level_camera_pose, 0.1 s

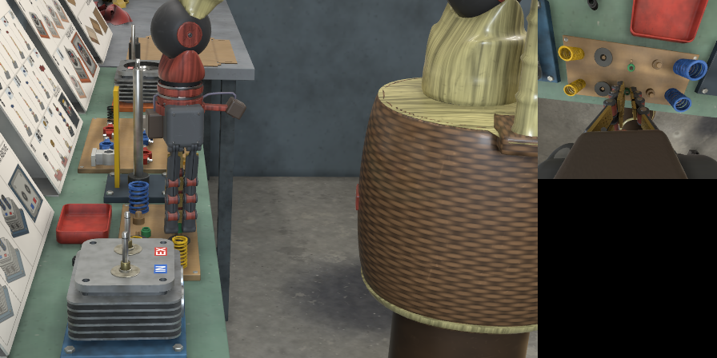R -110 494 1177, 0 100 0, -28 0 96, 11. Camera 534, 2 34 94, 100 -5 0
R472623544500600500472500596011

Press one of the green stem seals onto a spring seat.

R472614544500600500472500596010
